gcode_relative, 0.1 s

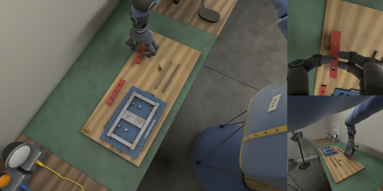R 714 -236 55, 1 1 -100, -100 4 -1, 17, tips 0 -22 159, 15 17 159, -15 17 159. Base. Camera 470 321 992, 16 -33 -93, -95 -32 -5

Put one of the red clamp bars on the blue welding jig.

G91 G1 X-7.5 Y21.4 Z8.1 A0.3 B-0.3 C6.2 S2.1
